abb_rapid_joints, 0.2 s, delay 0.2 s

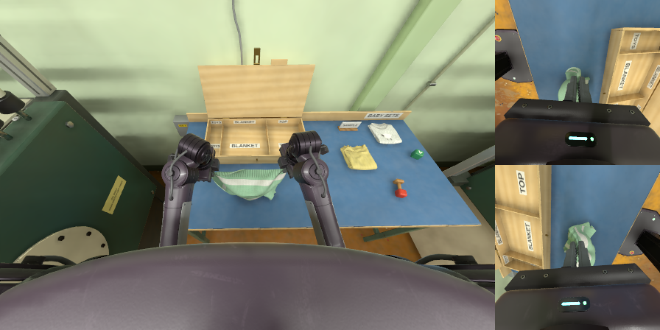R joints 0 2 -14 119 4 -106 -96, 454 -146 238, 22 4 -98, -94 -28 -22, 4. L joints -3 -6 -6 120 -26 -107 -65, 439 139 235, 21 0 -98, 98 -8 21, 4. Torso joints 888. Base. Head 0 57. Camera 124 0 785, 54 0 -84, 0 -100 0
T_ROB_R: MoveAbsJ [0.1,2.4,-14.0,119.1,4.4,-105.8,-96.0], vmax, fine, tool0;
T_ROB_R: g_MoveTo 3.9;
T_ROB_L: MoveAbsJ [-2.8,-6.3,-6.5,120.0,-25.7,-107.4,-65.0], vmax, fine, tool0;
T_ROB_L: g_MoveTo 3.9;
Set_torso [887.9];
Set_base [0.0,0.0,0.0];
Set_head [0.0,57.3];

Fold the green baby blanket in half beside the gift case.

T_ROB_R: MoveAbsJ [3.6,4.5,-14.7,119.8,7.4,-108.1,-86.5], vmax, fine, tool0;
T_ROB_R: g_MoveTo 2.3;
T_ROB_L: MoveAbsJ [1.4,-6.9,-4.3,119.8,-24.5,-109.1,-65.2], vmax, fine, tool0;
T_ROB_L: g_MoveTo 0.0;
Set_base [0.1,-0.2,0.0];
